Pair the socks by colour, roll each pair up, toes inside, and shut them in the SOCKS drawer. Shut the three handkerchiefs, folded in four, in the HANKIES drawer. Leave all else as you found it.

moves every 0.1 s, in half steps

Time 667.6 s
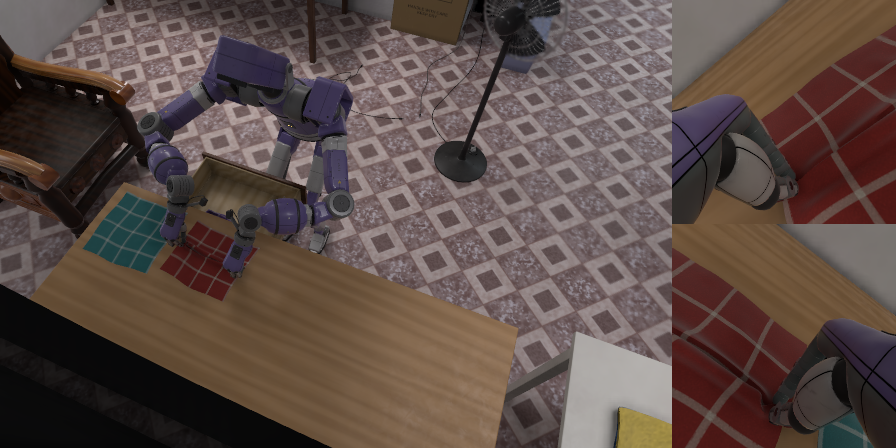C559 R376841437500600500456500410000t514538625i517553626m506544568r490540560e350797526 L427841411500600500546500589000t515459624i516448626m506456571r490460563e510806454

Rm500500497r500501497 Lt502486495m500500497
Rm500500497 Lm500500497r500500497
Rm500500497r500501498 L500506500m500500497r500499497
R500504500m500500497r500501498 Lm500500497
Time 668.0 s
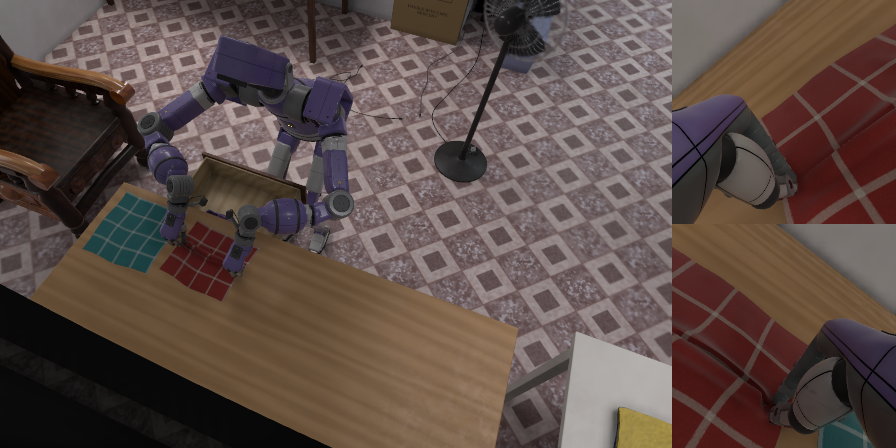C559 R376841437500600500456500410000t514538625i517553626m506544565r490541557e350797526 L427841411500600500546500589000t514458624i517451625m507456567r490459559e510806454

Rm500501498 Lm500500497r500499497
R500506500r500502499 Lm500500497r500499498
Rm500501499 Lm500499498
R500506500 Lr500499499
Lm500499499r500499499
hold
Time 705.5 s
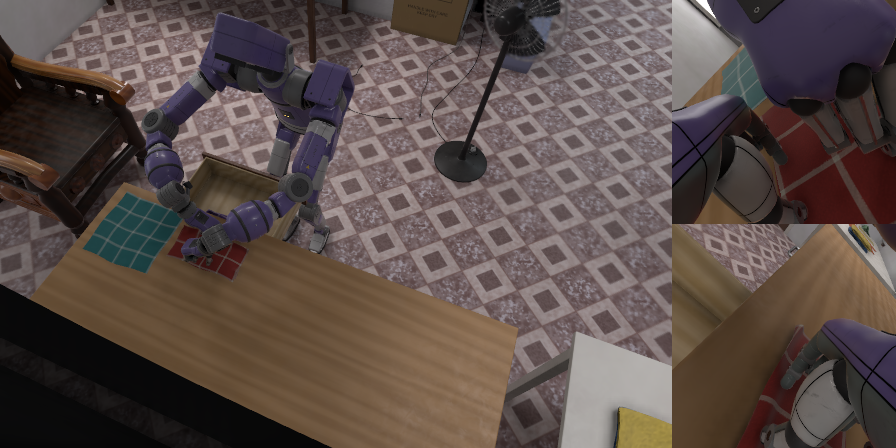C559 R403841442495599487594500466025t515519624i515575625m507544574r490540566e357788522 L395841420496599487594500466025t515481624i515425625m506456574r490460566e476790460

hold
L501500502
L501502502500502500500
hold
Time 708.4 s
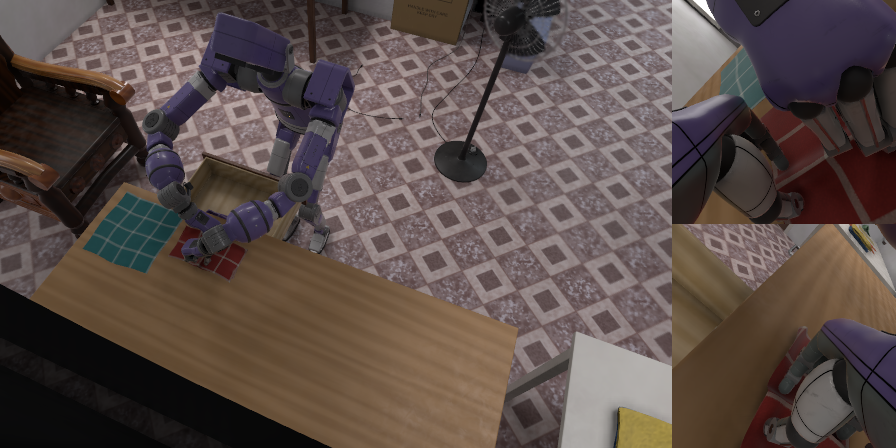C559 R403841441495599487594500465013t515527624i515566625m507544574r490540565e358789522 L395841420495599487594500465013t515473624i515432625m506456574r490460566e476790460

Rt502514496i502486496 Lt501486497i502513497m500500497r500500497
R500504500t501511497i501490497m500500497r500500497 L502504499t501487497i502513497m500500497r500500497
Rt500502500i500499500m500500497r500500497 Lm500500497r500500497
R500502500t499496502i499504502m500500497 L500504500t500498500i500503500m500500497r500500497
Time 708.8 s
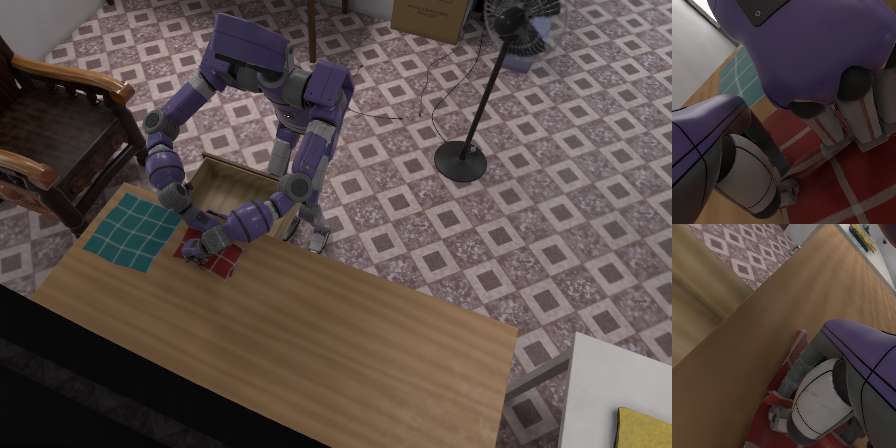C559 R403842442495599487594500465000t516537622i516558623m507544569r490540561e358789522 L395842420495599487594500465000t516461622i516443623m507456570r490460562e476790460

R500504500t500496502m500500497r500500497 Lt500501501i500500501m500500497r500500497
Rm500500497r500501498 Lt500502501i500498501m500500497r500500497
Rt500498501i500501501m500500499r500501499 Lm500500497r500499498
Rt500499501r500501501 Lt500502501m500500499
Rt500498501m500500501 L500506500i499497501m500500502r500499501
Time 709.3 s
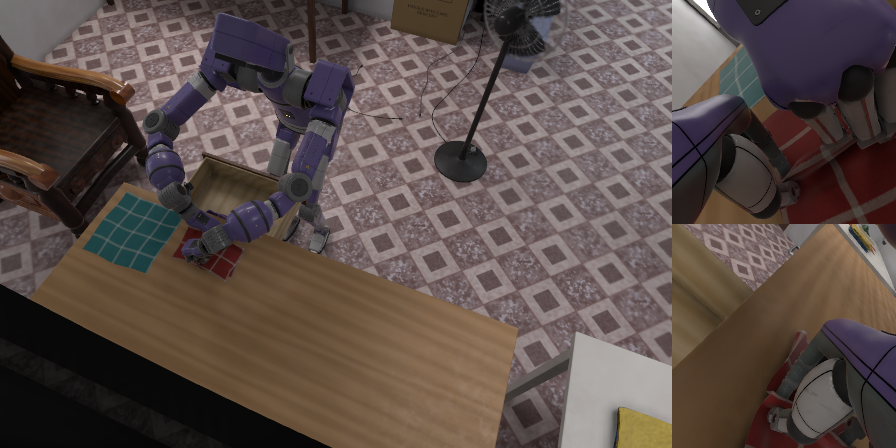C559 R403842442495599487594500465001t515535623i516559624m507544567r490541559e358789522 L395842420495599487594500465000t515463623i517444623m507456566r490459558e476790460

R499504498m500500502r500500502 Lt500502501i499496501m500500503r500500503
Rm500500503 Lt500503501m500500503
Ri499502501r500499502 Lm500500503r500501503
R498504501t500497501m499500502r500499502
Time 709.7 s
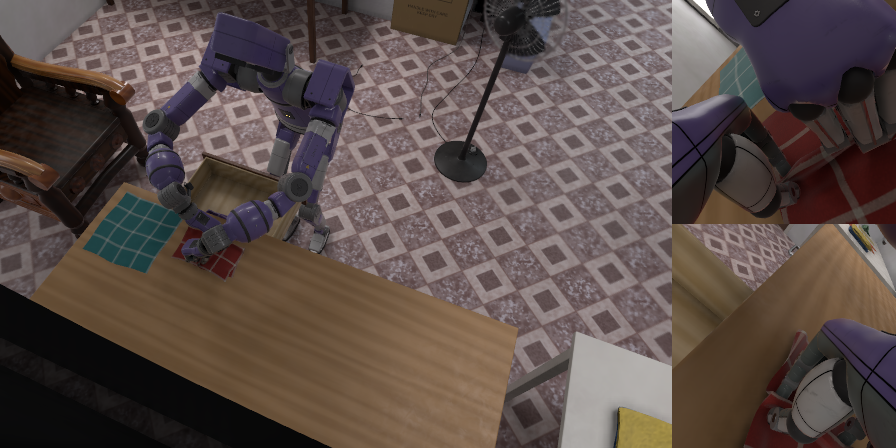C559 R403842441495599487594500465001t515535623i516559624m507544570r490541561e358789522 L395842420495599487594500465000t515464623i516442624m507456570r490459562e476790460

Rm499500502 Lm499500502r500500502
Rt500498501r500500502 Lt500503501
L502506499m500500501r500500501
Rm500500501 Li500497502m500500501
Rt500503499i500497499 Lt500499500i500501501
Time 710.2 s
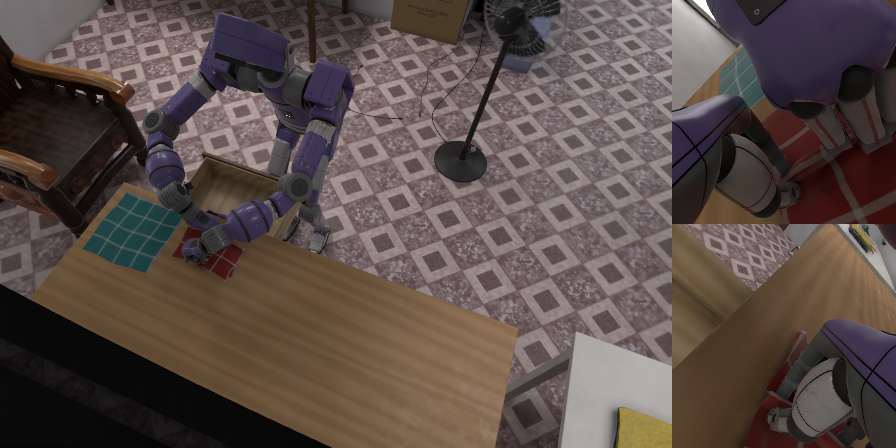C559 R403842442495599487594500465002t515534624i516560625m506544572r490540564e358789522 L395842420495599487594500465000t515464623i516441624m506456572r490459564e476790460

Rt501508498i501492498m500500499r500500498 Lt501494498i501506498m500500499r500500499
Rt501512496i502488496m500500497r500500497 L502506499t501488496i501511496m500500497r500500497
Lt501489496
Rt501508497i502491497m500500497r500500497 Lt501491497m500500497r500500497
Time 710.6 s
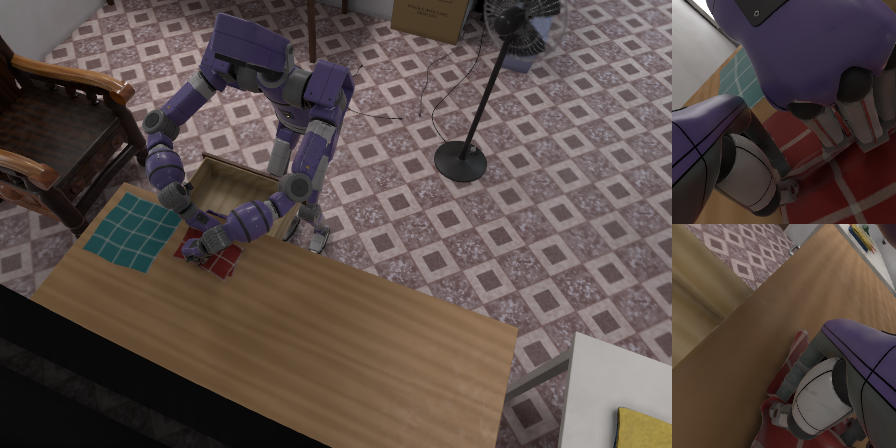C559 R403842441495599487594500465000t516540622i516555624m506544569r490541561e358789522 L395842421495599487594500465000t515461622i516445623m506456570r490459561e476791460

Rm500500497 Li501508497m500500497r500500497
Rm500500497r500501497 Lm500500497
R500504500m500500497r500501497 Lm500500497r500499497
Rt500509497m500500497 L501506497m500500497
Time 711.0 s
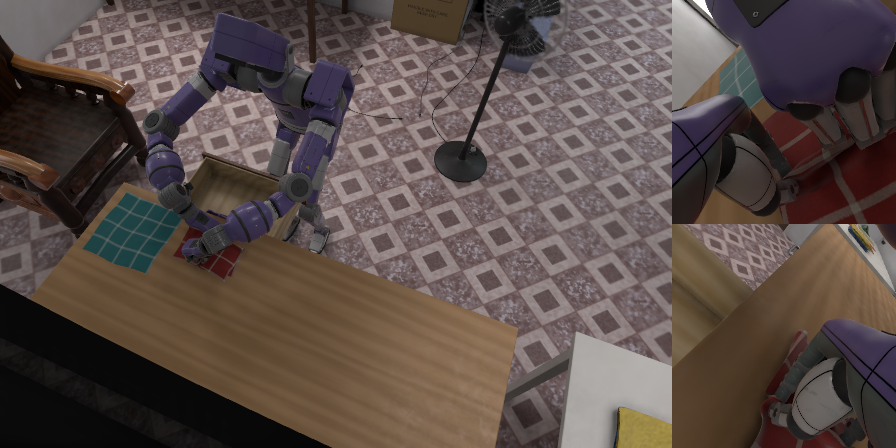C559 R403842441495599487594500465000t516539622i517555624m506544566r490541558e358789522 L395842421495599487594500465000t515461623i516445624m506456566r490459558e476791460

Rr500501498 Lm500500497
Rm500501498 Lm500499498r500499499
R500506500r499501499
Ri501491496 Lm500499499r500499499
Rr500501500
Ri501491497
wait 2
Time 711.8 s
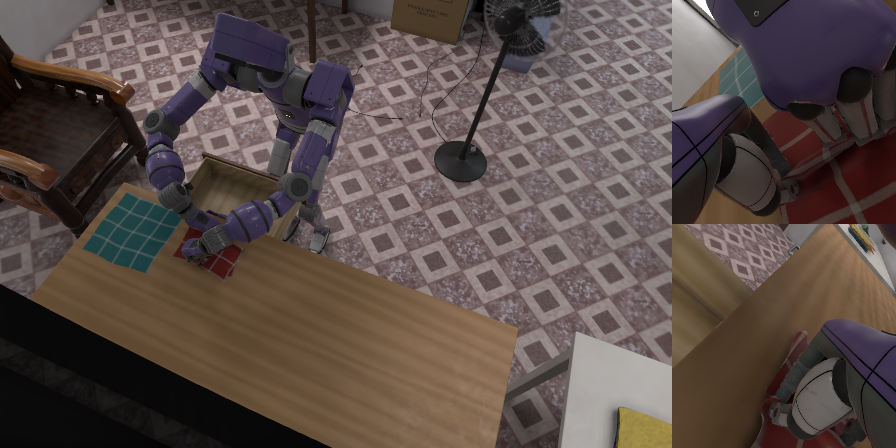C559 R403842441495599487594500465000t516539623i517554624m506545563r490543556e358789522 L395842421495599487594500465000t515461623i516445623m507455563r490457556e476790460

R498498501 L501496497
R498488501 L502488499
R500474500t501510497i502490496 L499474498
R502464499t500508498i501492497 L500464500t501496499i501504499
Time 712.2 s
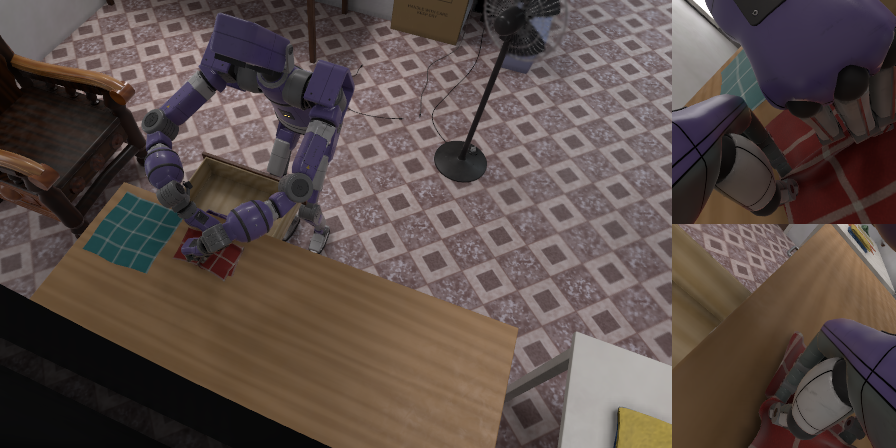C559 R403839441495599487594500465000t516540623i517554624m506545563r490543556e357788522 L395839420495599487594500465000t515460622i516445623m507455563r490457556e477790460

R500462500t500503499i500496499 L500460500t500499500i500501500
R500464500t500502499i500497499 L500462500m500501501r500500501
R500470500m500500501r500499501 L500470500m500501502r500500502
R500478500m500500502 L500480500
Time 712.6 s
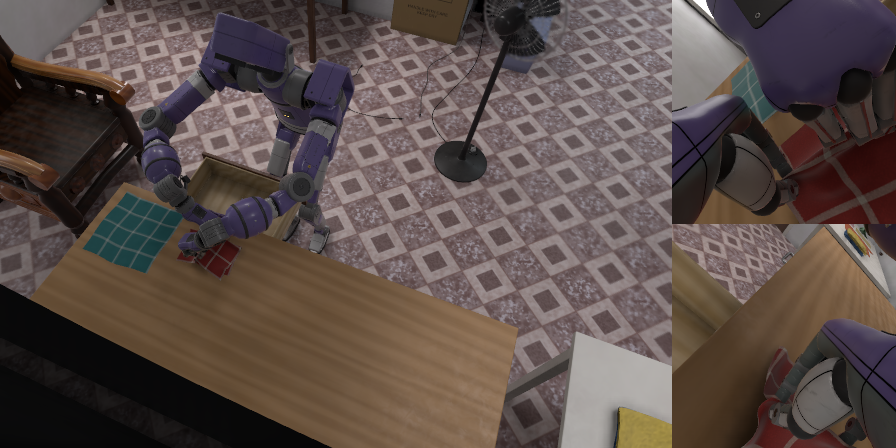C559 R403831441495599487594500466000t516539623i516555624m506545563r490543556e356785522 L395831420495599487594500465000t515461623i516444624m507456564r490457557e478787458

R500488500r500499502 L499490498
Rt500503500 Lm500500501
Lr500501500
hold
hold
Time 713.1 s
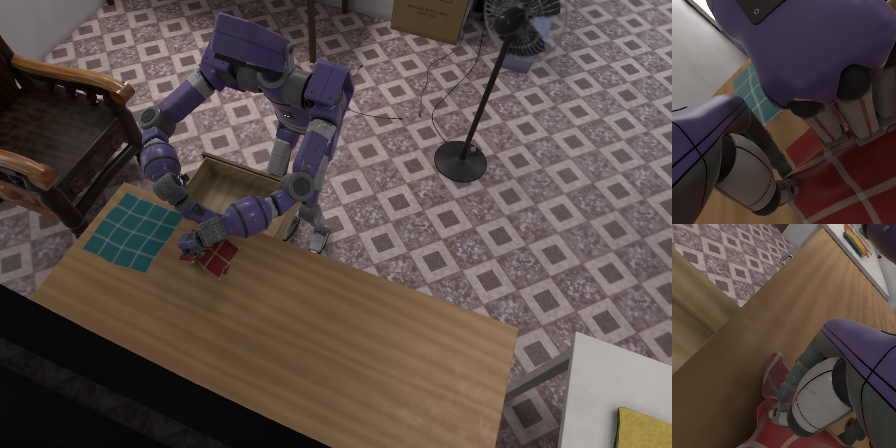C559 R403830441495599487594500465000t516539624i516555624m506545565r490542558e356785521 L395830420495599487594500465000t515461623i516444624m507456565r490458557e478787458

Rt500503499
L500498500
R501494502 L501492502
R501484502 L501482502
R502472504 L502472504
